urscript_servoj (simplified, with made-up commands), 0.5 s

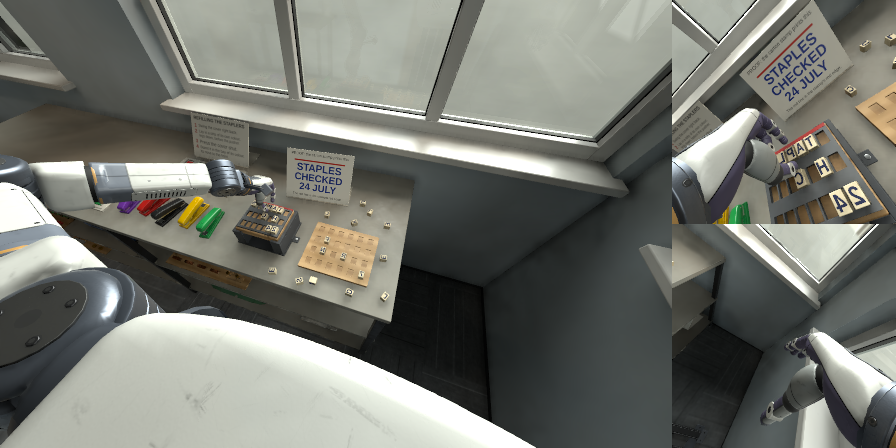R joints 16 141 -51 130 -40 8 159, 347 -471 304, 0 0 -100, 100 0 0, 96, tips 15 -12 123, 21 106 124, 4 106 125, -13 107 122, -28 104 102. L joints 80 81 -108 108 46 -36 56, 503 427 115, 0 -1 -100, -100 -8 0, 18, tips 15 -23 125, 15 -69 126, 7 -44 68, -10 -41 61, -22 -40 55. Torso joints 752. Base. Head 22 53. Camera 119 28 675, 56 23 -80, 38 -93 0
right: servoj([0.2848, 2.4557, -0.8985, 2.2748, -0.6997, 0.1441, 2.7706])
right: rq_move(0)
right: set_thumb([0.015, -0.012, 0.123])
right: set_index([0.021, 0.106, 0.124])
right: set_middle([0.004, 0.106, 0.125])
right: set_ring([-0.013, 0.107, 0.122])
right: set_little([-0.028, 0.104, 0.102])
left: servoj([1.3901, 1.4190, -1.8815, 1.8820, 0.7955, -0.6361, 0.9842])
left: rq_move(206)
left: set_thumb([0.015, -0.023, 0.125])
left: set_index([0.015, -0.069, 0.126])
left: set_middle([0.007, -0.044, 0.068])
left: set_ring([-0.010, -0.041, 0.061])
left: set_little([-0.022, -0.040, 0.055])
set_torso([0.752])
set_base([0.000, 0.000, 0.0000])
set_head([0.3857, 0.9262])

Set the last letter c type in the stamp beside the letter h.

right: servoj([0.2831, 2.4564, -0.8976, 2.2756, -0.6997, 0.1426, 2.7714])
left: servoj([1.4592, 1.1939, -1.8983, 1.8664, 0.7390, -0.8156, 1.2071])
left: rq_move(214)
left: set_thumb([0.015, -0.025, 0.125])
left: set_index([0.015, -0.068, 0.126])
left: set_middle([0.006, -0.043, 0.072])
left: set_ring([-0.010, -0.041, 0.065])
left: set_little([-0.021, -0.040, 0.058])
set_base([0.000, 0.000, -0.0001])
